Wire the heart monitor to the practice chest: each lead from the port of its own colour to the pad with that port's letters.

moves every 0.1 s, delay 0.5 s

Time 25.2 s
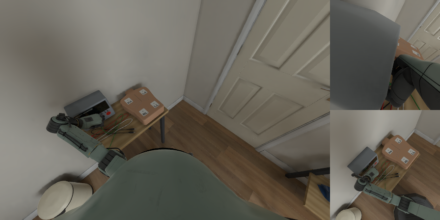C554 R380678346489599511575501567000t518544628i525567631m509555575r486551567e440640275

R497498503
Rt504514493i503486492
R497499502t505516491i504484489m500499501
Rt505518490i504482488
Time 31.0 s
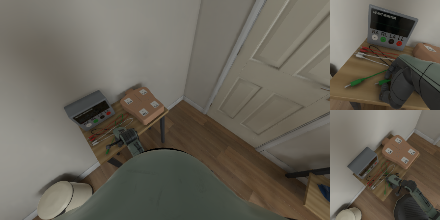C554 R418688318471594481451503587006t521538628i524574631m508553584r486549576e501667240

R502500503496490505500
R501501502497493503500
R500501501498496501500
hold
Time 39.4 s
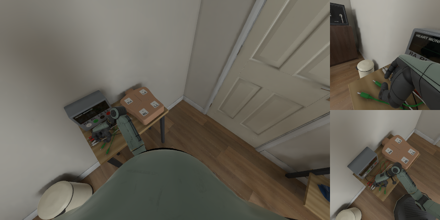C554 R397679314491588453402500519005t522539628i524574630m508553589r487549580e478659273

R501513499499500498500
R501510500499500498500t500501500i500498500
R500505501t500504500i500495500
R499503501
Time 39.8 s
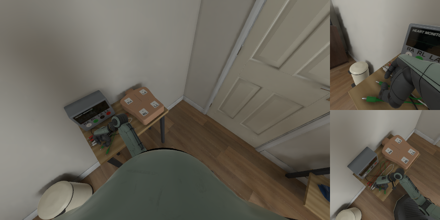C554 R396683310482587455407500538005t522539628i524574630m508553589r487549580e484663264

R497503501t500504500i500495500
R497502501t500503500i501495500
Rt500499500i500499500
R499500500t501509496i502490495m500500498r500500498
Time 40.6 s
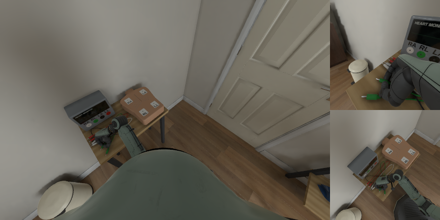C554 R396688310484587454408503539000t522543629i525568631m508553589r487548579e484663263

R500485500t502514492i503486491m500500496r500500497
R500495500t502512494i503488493m500500496r500501497
Rm500500496r500501497
Rr500501497
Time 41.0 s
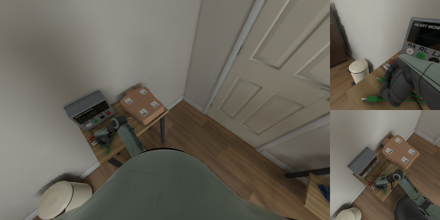C554 R396685310484587454408504539000t523544628i525567631m508553585r487548576e484663263

Rm500500497r500501497
hold
R501497500500505500500m500501498r500501498
R501495501500511500500
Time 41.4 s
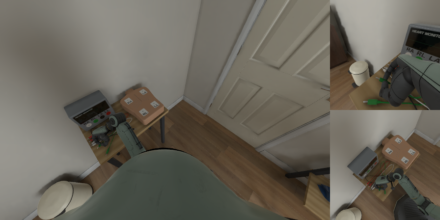C554 R396680310484587454408504539000t523544629i527567631m508553580r487549572e482662265

R500493502501517499500
R500491504501523499500t502514492i499485491r500501499
R499491507501526499500t502517490i500483489
R498493510501526499500t503520488i500481487
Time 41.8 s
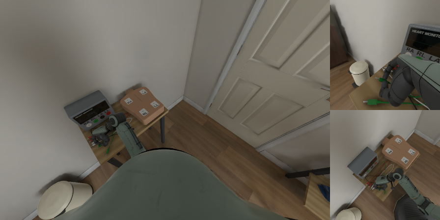C554 R396680310484587454408504540000t523544629i528567631m508553577r487550569e482662265

R496495512501526499500t503522486i501479484
R495496514501526499500t505524485i505477483
R494497517501526499500t505525484i505476482
R494499518501526499500
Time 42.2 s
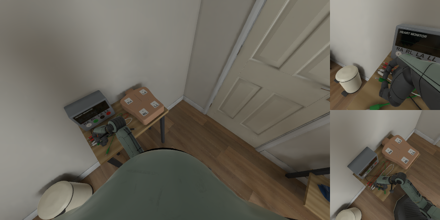C554 R395677312472588461424504565000t523544629i529567632m508554576r487551567e486664259

R493500519501526499500
R492501519501526499500
R491502519501526498500
R490503520501527498500
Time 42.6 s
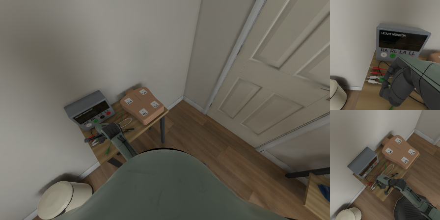C554 R393674319460589476456505590000t523544628i524567631m508554576r487552567e487665254

R489503519501527498500
R489504518501526498500
R489504518501526499500
R489504517501526499500
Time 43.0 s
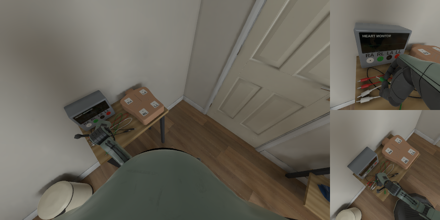C554 R390674328455589494495504600000t523544628i525567631m508554576r487552567e483664255

R490503513501524499500
R491502509501520499500
R493501507500515499500
R495501505500511499500
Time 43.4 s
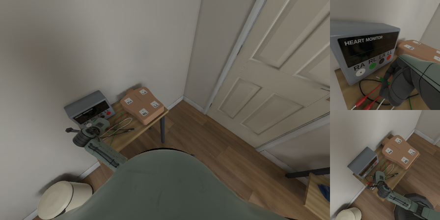C554 R385676338459590513535503594000t523544628i525567631m508554576r487552567e471661259

R497501503500507499500t504524485i505476483m500500499
R499500501500504499500t503520488i504480486
R500500500500502500500t502516491i503483489m500501497r500501498
R500500500500501500500t502512494i503487492
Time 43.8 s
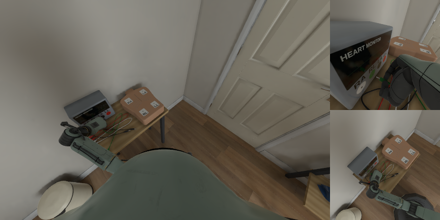C554 R381677344467590527565501576000t523544628i525567631m508554576r487552567e457655264

Rt502511494i502488492m500500499r500501500
Ri500487492m500499501r500500501
hold
hold
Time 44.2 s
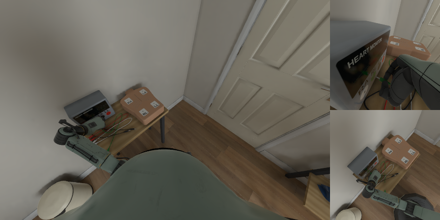C554 R380678345471591530572500569000t523544629i525567631m508554575r487552567e452651266

hold
R501500500498501498500
R502501500495502496500
R502500500493502495500
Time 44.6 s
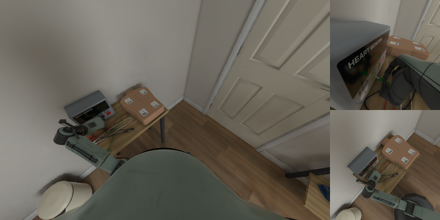C554 R380678345471591531572500569000t523544629i526567631m508554574r487553566e451651266

R502500500493502494500
R502500500493503493500
R502500500493503493500
R502500500494502495500
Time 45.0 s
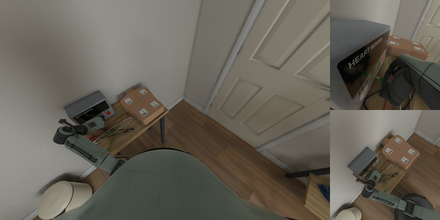C554 R381678345473592529573500568000t523544629i525567631m508554574r487552566e450650266

R502500500496501497500
hold
R500500500499500499500
hold
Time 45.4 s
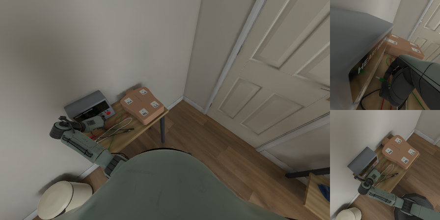C554 R382678344483597520576500565000t523544629i525567631m508554574r487552566e445646270

hold
hold
hold
R497496500
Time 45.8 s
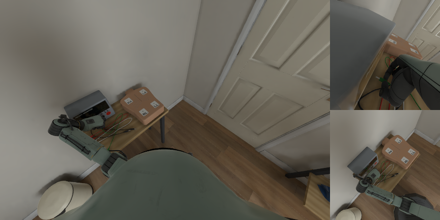C554 R383678344487598515577500564000t523544629i525567631m508554574r487552566e443643272

R493493501
R493495503
R495498504
R496499504
R497500503
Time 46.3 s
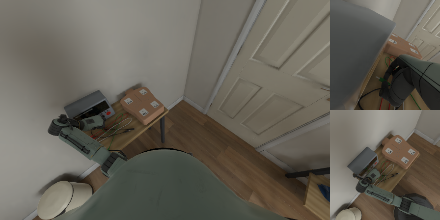C554 R383679344488598514577500564000t523544629i525567631m508554574r487552566e442643273

R497500503
R497499504
hold
Rt503513493m500500501r500499501
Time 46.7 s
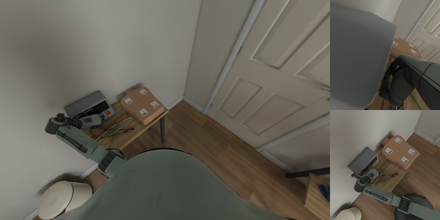C554 R380677345488598514577500564000t523544629i525567631m508554574r487552566e440640274

Rt504516492i503484490
Rt504518490i503482488
Rt505522487i505479485
R499501502502499502500t505524485i506477483
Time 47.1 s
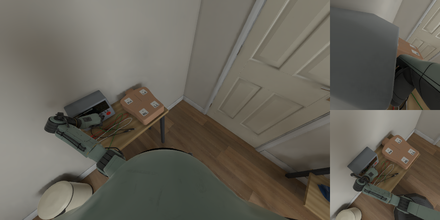C554 R378677347488598514577500564000t522544629i525567631m508554574r487552566e438639275

R498501504503498503500t505525484i506476482
R497500505504498503500
R497500505503498503500
R496499505502499502500
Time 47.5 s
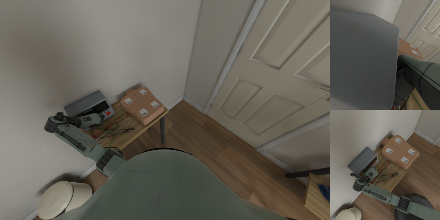C554 R378676347488598514577500564000t523544629i524567631m508554575r487552567e438639275

R494499506
R493499506
R492499507
R493499507
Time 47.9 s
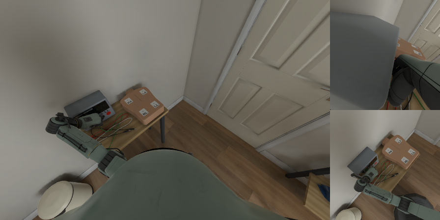C554 R377677348484597518575500566000t522544628i524567631m508554575r487551567e440641274

R500500500500500500500t505524485
R500500500
R499500501500500500500
hold
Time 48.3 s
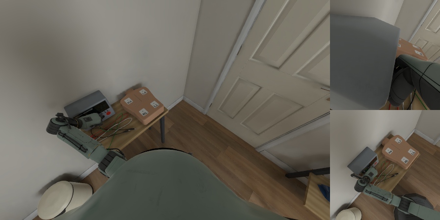C554 R376677349483597519575500567000t522545628i524567631m508554575r487552567e439641274

hold
hold
R499498501t503521487i505479485
Rt501509496i502490495
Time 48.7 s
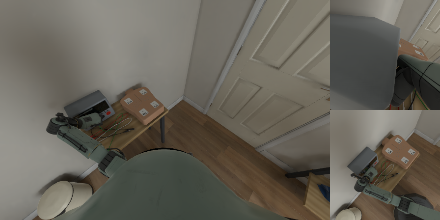C554 R377677349483597519575500566000t522545628i524567632m508554575r487551567e440640274

R500497501t500499500i500499500
Ri500501500
R499498500
R500498499t501499499i500501499
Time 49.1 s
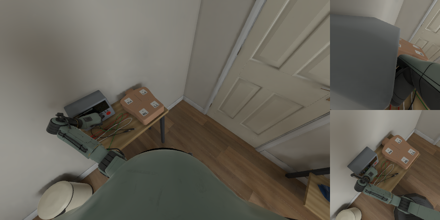C554 R376677349483597519575500567000t522545628i524567632m508554575r487551567e440641274

R501497499t500498500i500502500
R501495499t500495500i499506499m500499503r500499502
R502492498t500497500i499505499m500498508r500499506
R503489497500498500500i500503499m500499510r500499506
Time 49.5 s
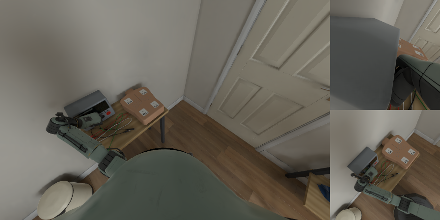C554 R376676349483597520575500567000t522543629i524568632m508554575r487552567e440641274

R504489498501493500500m500499508r500499507
R508490498502488501500i500499500m500500506r500499506
R516491497503484501500r500498505
R523491496503481501500t500500501m500501503r500499503
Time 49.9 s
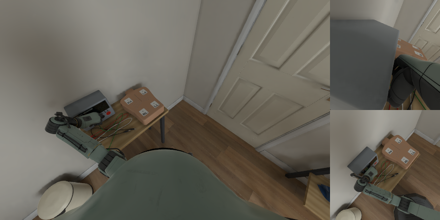C554 R377675349483597520575500567002t522541628i524571632m508554576r487551568e440641274

R529491496503480501500
R535493496503480501500r500500501
R539496495503480501500
R545499495504479501500
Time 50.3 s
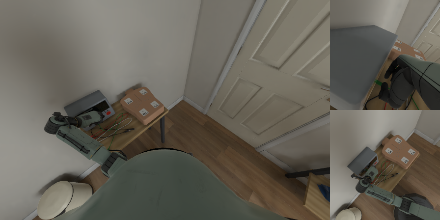C554 R379670348480596519567499574004t522539628i524574631m508552587r487549576e444644272

R550502494504477501500
R551506494503477501500
R548509495503479501500
R543512495504479501500
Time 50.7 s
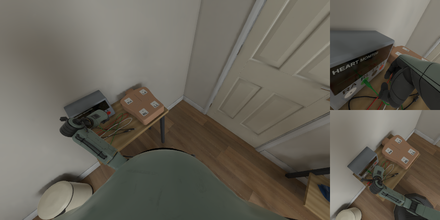C554 R391666346473595516542497591005t522539629i524573631m508553589r487548579e461655267

R537514496504479501500
R532515497503480500500
R525516498503482500500
R517516499502484501500
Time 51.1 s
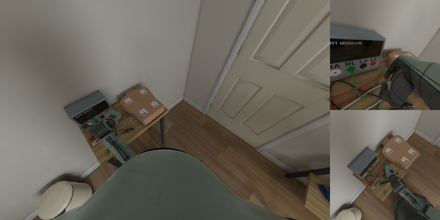C554 R412667343467594511509492599005t522539629i524573631m508553589r487548580e484664257

R509513499502487501500
R504508500502491500500
R502505500501495500500
R501503500500497500500
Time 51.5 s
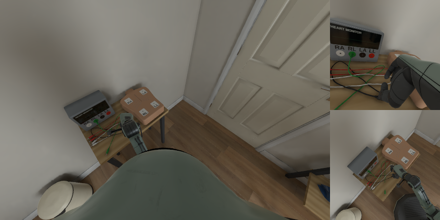C554 R429672341464593504477486596005t522539629i524573631m508553589r487548580e498667245

R500502500500498500500
hold
R500500500
hold
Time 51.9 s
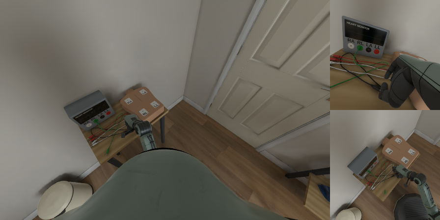C554 R434678340462593500458483589005t522539629i524573631m508553589r487548580e500667242

hold
R492508494500498500500
R485516489500497500500
R489517491500498499500
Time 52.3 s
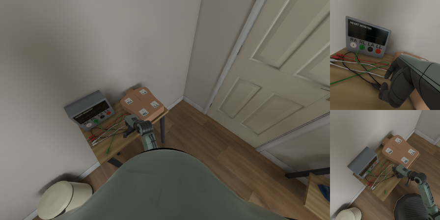C554 R434679340462592499455482588005t522539629i524573631m508553589r487548580e500667242

R497514496
R501509496500499501500
R503505494499499501500
R504502493498499499500
R503500493497499498500
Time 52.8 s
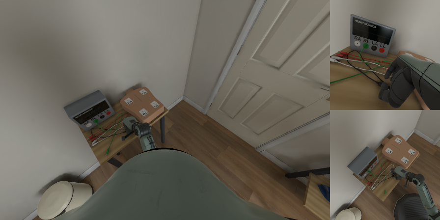C554 R430683337462593498453483586005t522539629i524573631m508553589r487548580e500667240

R503500491494499496500
R504501491491499495500
R503503494490499494500
R501504498490499494500t500502500i500498500
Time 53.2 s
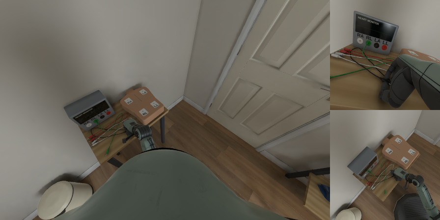C554 R431687335462593497452483586005t522539629i524573631m508553589r487548580e501667238

R499503501t500505500i501495500
R498501503498499499500
R498501502t500501500i501495500
R498501502t501507495i501492495m500500498r500500499
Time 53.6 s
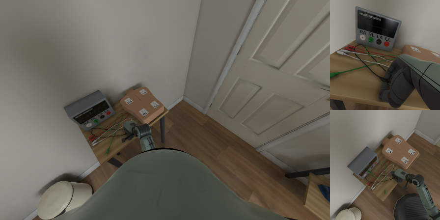C554 R432687331468594487450495586005t522539629i524573631m508553589r487548580e501667239

Rt502517489i503484489m500499496r500500496
R499499501t504525484i505479484
R500495500t504523487i504480486m500500496r500500496
R500491500t504520490i503481489m500500496r500500497
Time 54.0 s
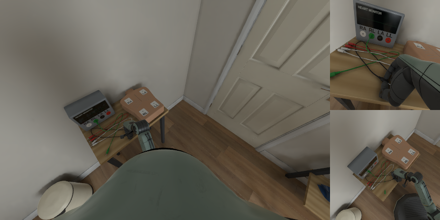C554 R432688331472594479449504586000t522542629i525570631m508553589r487548579e498667245

R500486500t503516492i503485491m500500496r500500497
R500483500t503512495i502488494m500500496r500501497
R500489500t503510496i502490495m500500496r500501497
R500497500m500500496r500501497
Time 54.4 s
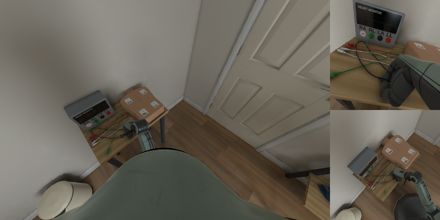C554 R432688331473594479449504586000t522545627i525568629m508552586r487548576e498667246

hold
Rt502510495i502490494m500501497r500501497
R500500500500501500500
R500499500500507500500
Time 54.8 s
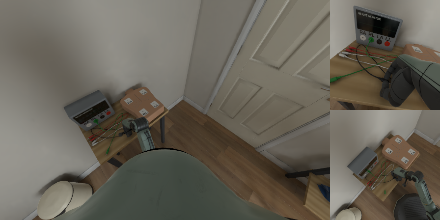C554 R432682332472594480449504586000t522545628i525568630m508552581r487549572e497666248

R499499498500513500500m500501499r500502499
R498499496500519500500t503511494i502488493m500501500
R497499495500524500500t503514493i503486492
R496499495500527501500t504516491i504484490
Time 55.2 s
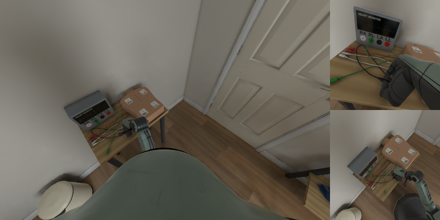C554 R432682332472594479449504586000t522545628i525568630m508553577r487550569e497666249

R495499494499527502500t504519489i503482488
R494500493499526502500t505522486i500480486
R494500493499526502500t505524485i505478484
R493501493499526502500
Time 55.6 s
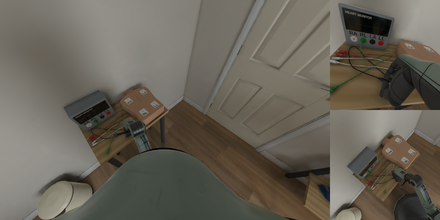C554 R431681331468594486470504595000t522545628i525568630m508554576r487552567e498667244

R492502493499527502500
R492502493499527503500
R491503493499526504500
R491504493499526504500
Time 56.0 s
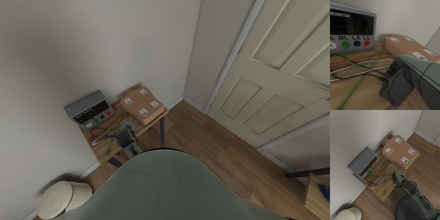C554 R429681329463593500511505599000t522545628i525567630m508554576r487552567e501667240

R492504492500526504500
R491504493501525505500
R491505493501525505500
R492506494500520504500
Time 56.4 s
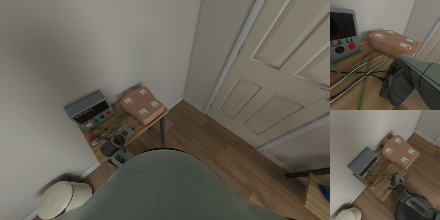C554 R425682326461591515550507586000t522545628i525567630m508554576r487552567e498667243

R493506495500514503500
R494507495500507501500t504522487i504479485
R494508495t503515492i503485491m500500499
R496505497499500500500t501505497i501494497m500500499
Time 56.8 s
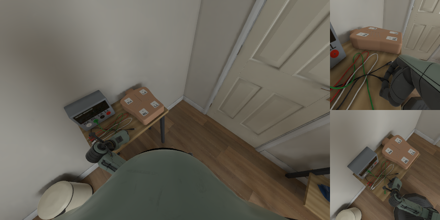C554 R421683323464588531579511560000t522545628i525567630m508554576r487552567e491666246

R499501499t500499500i501500500m500500501
Ri500501500m500500501
hold
Rt500499500i499501500
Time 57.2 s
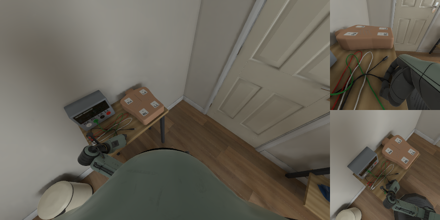C554 R419686321467586538588513545000t522545628i525567630m508554576r487552567e485665248

Rt500497500i500503500
hold
Ri500503500m500499502r500499502
Rm500499506r500497507
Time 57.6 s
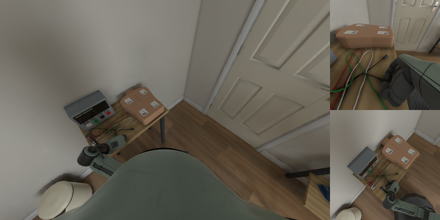C554 R418687321467587538588514545000t522543628i525569631m508554576r487552567e484665248

Rm500500507r500497508
Rm500500507r500497508
R500499500m499500507r500499506
Rm499499506
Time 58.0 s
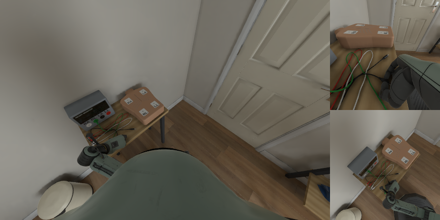C554 R418687321467587538588514545003t522541628i525571631m508554576r487552567e484665248

R500498500
R500496500500499500500r500500501
R500494500500498500500
R500490500500495500500
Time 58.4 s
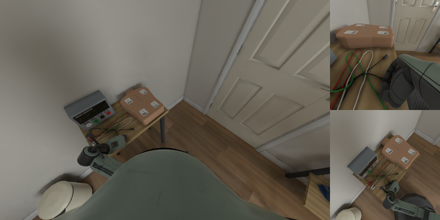C554 R418687321467587537588514545004t522540628i524573631m508553584r487548576e484665248

R501486501500492500500i499500500
R501487501500491500500
R501489500501491500500
R500493500501493500500
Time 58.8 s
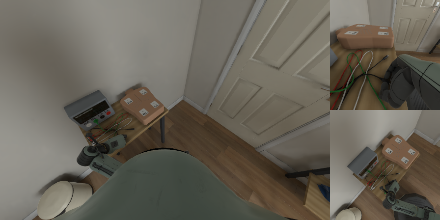C554 R418686321467587537588514546004t522540628i524573631m507552589r487548579e484665249

R500496500500496500500
R500498500
hold
hold
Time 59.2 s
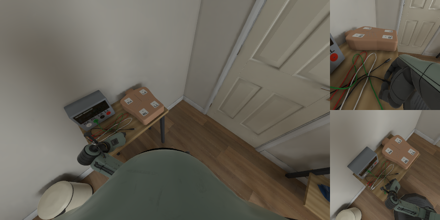C554 R418680321463587533582514556004t522540628i524573631m507552589r487548579e485665248

hold
hold
hold
hold
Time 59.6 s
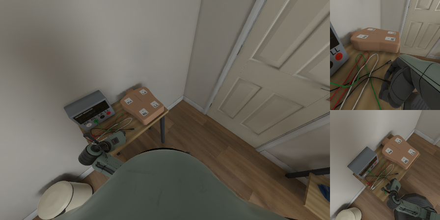C554 R418679321461587531579514560004t522540628i524573631m507552589r487548579e487666248

hold
hold
hold
hold
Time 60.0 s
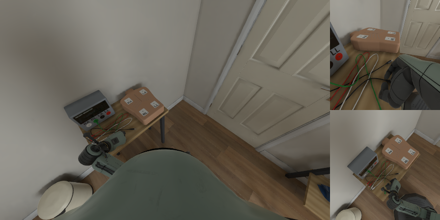C554 R418679321461587531579514560004t522540628i524573631m507552589r487548579e487666248

hold
hold
hold
hold
